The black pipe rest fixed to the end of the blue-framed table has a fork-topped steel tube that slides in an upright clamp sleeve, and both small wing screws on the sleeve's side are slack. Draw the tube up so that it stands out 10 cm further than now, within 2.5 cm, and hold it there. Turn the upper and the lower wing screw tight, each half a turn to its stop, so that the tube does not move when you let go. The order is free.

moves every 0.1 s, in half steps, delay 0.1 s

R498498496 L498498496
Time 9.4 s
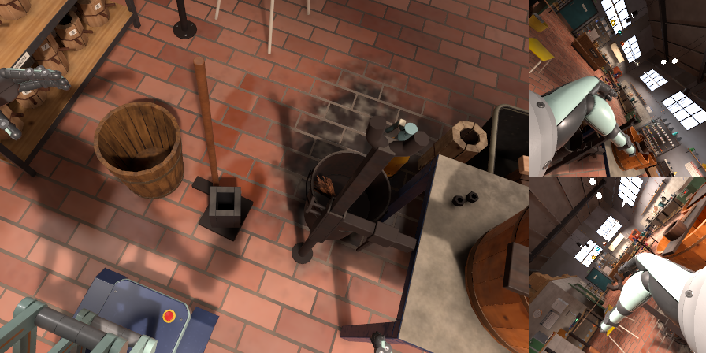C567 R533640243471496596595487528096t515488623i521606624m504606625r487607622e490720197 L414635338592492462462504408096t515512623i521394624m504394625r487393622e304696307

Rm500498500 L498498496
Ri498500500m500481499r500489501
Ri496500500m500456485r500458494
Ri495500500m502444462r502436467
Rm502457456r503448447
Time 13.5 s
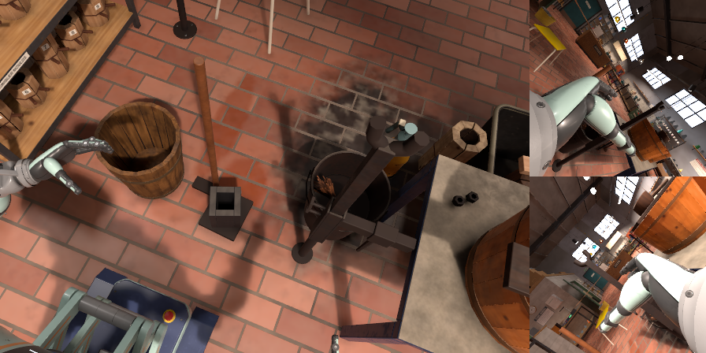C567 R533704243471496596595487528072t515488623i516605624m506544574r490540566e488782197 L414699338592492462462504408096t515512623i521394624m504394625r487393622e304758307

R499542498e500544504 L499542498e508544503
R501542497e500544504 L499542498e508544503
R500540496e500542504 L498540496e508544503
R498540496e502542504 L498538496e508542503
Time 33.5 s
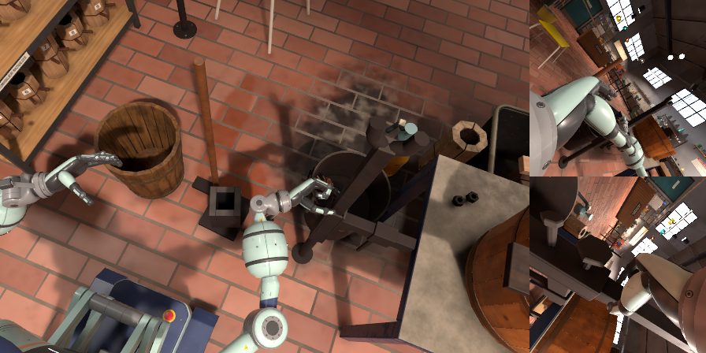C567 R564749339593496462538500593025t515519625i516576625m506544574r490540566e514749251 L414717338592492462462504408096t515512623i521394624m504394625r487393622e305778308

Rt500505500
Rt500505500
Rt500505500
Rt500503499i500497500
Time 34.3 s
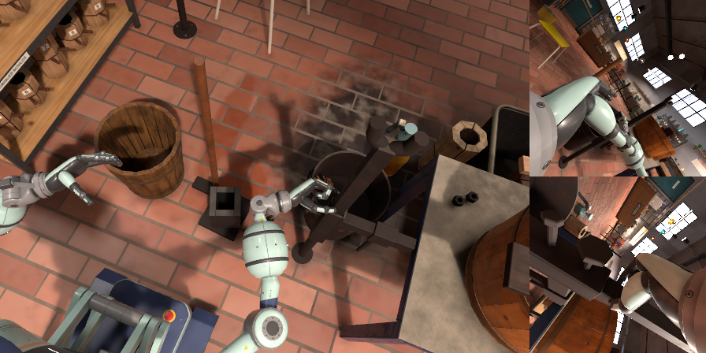C567 R565750339593496462538500593017t515526624i515573625m506544572r490540564e514749251 L414717338592492462462504408096t515512623i521394624m504394625r487393622e305778308

R497494499t504536485i506465487m500500497r500500497
R497488499m500500497
R497484499m500500497r500501497
R497482499
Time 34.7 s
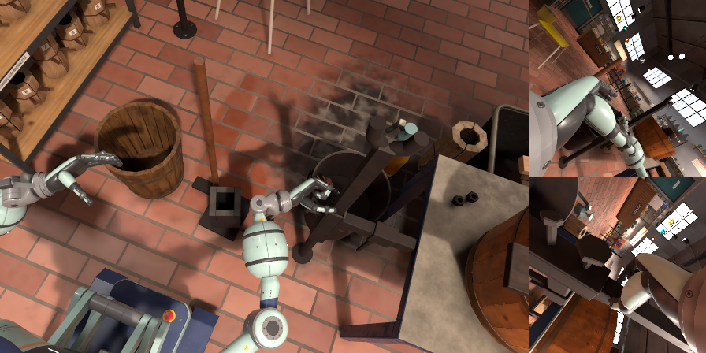C567 R565749339593497462538500593017t517526624i516573625m506544568r490540560e514749251 L414717338592492462462504408096t515512623i521394624m504394625r487393622e305778308

Rm500500497r500501497
R497484499
Rt500537484m500500497r500501498
hold
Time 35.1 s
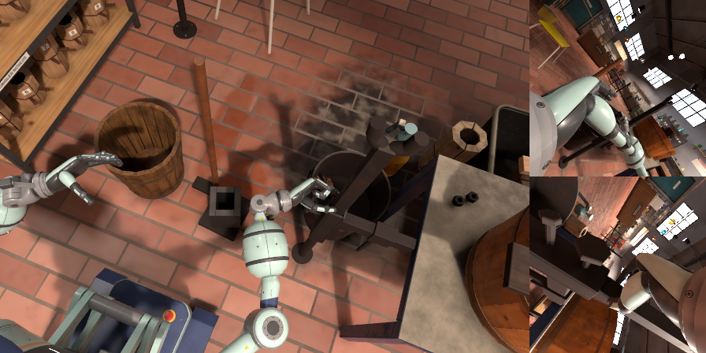C567 R565749339593497462538500593017t518526624i517572625m506544565r490542557e514748251 L414717338592492462462504408096t515512623i521394624m504394625r487393622e305778308

R497486497t500529490i502473492
R497494497t499510498i500491498m500500501
R498500496t500499500i499500500r500499501
R499502498i499500500
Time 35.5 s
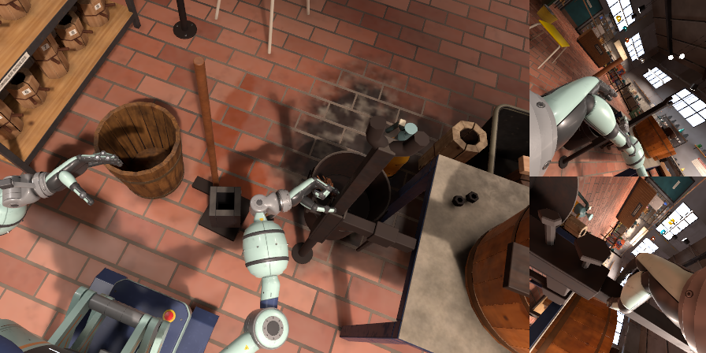C567 R564749339593496462538500593018t518525624i518573625m506544564r490542557e514749251 L414717338592492462462504408096t515512623i521394624m504394625r487393622e305778308

Rt500499500i500501500
R498502496
Rt501498500i501503500
R498500496t500492499i500507500m500500503r500500502
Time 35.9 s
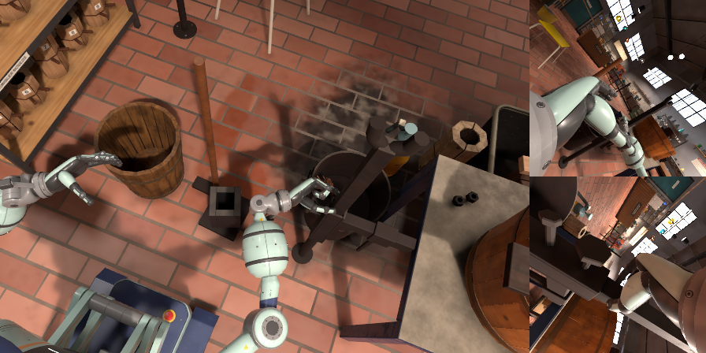C567 R564749339593496462538500593021t518523625i517575625m506544565r490541558e514749251 L414717338592492462462504408096t515512623i521394624m504394625r487393622e305778308

R496498500t498488500i499511500m500500506r500499505
R483498505t497487500i498512500m500500506r500499506
R463500511t497489500i498510500m500500506r500499506
R445504519498500501500i499505500
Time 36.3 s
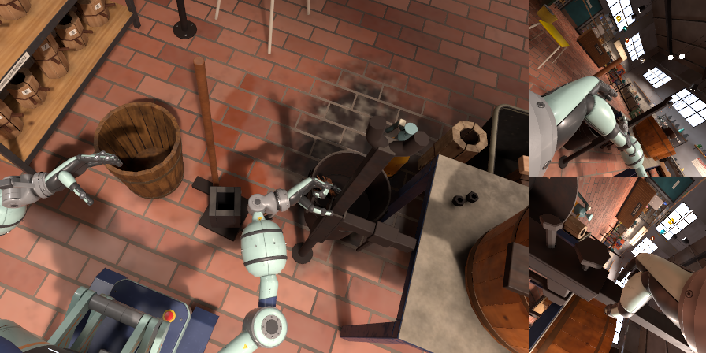C567 R562749340593496462538500593039t516511625i516587626m506544571r490540563e514749252 L414717338592492462462504408096t515512623i521394624m504394625r487393622e305778308

R437512525i499501500
R438528524i500498500m500500501r500500501e460512543
R447544518i500497500
R467552510498500501500
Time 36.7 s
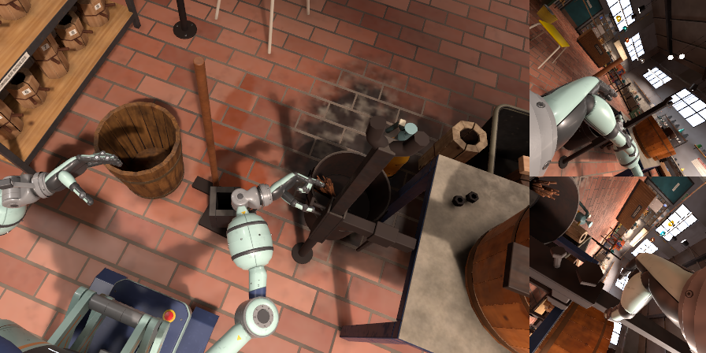C567 R550754345593496463538500593045t515506624i515589626m506544574r490540566e509751257 L414717338592492462462504408096t515512623i521394624m504394625r487393622e305778308

R486558502
R500554496
R506544493
R509524492
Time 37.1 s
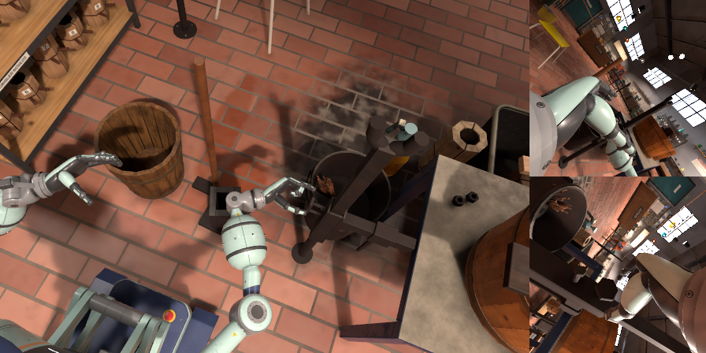C567 R548765346593497462538501593045t515506624i515588626m506544574r490540566e505756259 L414717338592492462462504408096t515512623i521394624m504394625r487393622e304778308

R511508491
R509500492
hold
hold
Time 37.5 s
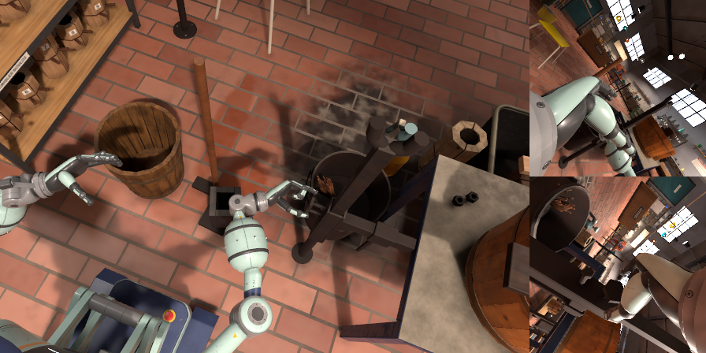C567 R550768345593496463537501593045t515506624i515588626m506544574r490540566e505757258 L414717338592492462462504408096t515512623i521394624m504394625r487393622e304778308

R499496498
Rt500502500i500499500
Rt500505500i500495500
Rt500505500
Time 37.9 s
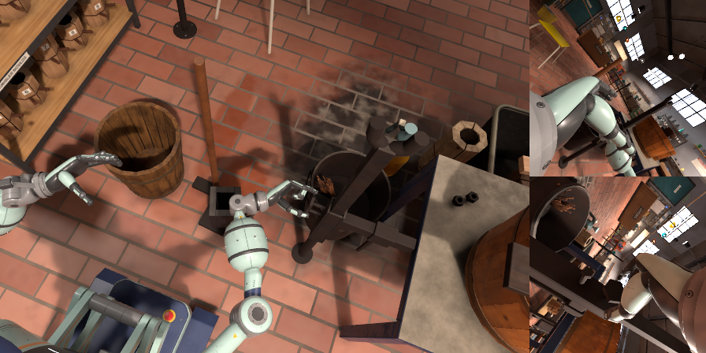C567 R550768345593497463537502593044t515507624i515587626m506544574r490540566e505757258 L414717338592492462462504408096t515512623i521394624m504394625r487393622e304778308

Rt500505500i500496500
Rt500504500i500495500
Rt500504500i500495500
Rt500504500i500495500
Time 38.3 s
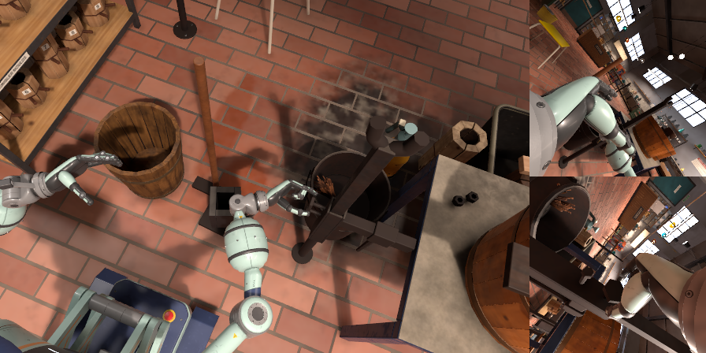C567 R550768345593497463537502593035t515512624i515581626m506544574r490540566e505757258 L414717338592492462462504408096t515512623i521394624m504394625r487393622e304778308

Rt500503500i499495500
Rt500504500i500495500
Rt500504500i500500499
Rt500504500i500501500
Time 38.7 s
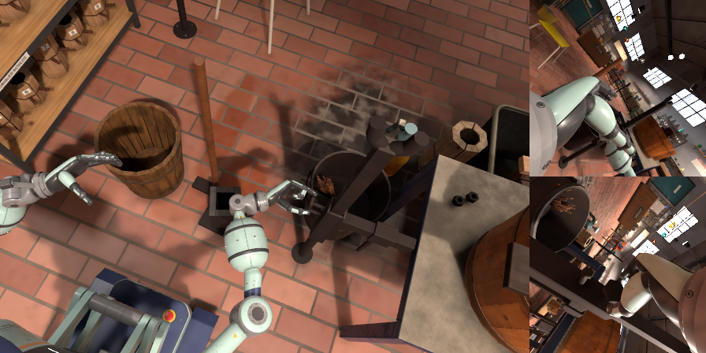C567 R550768345593497463537502593029t515517624i515577626m506544574r490540566e505757258 L414717338592492462462504408096t515512623i521394624m504394625r487393622e304778308

Rt500504500
Rt500504500
Rt500499500i500499500
Rt501511498i502487498m500500499r500500499
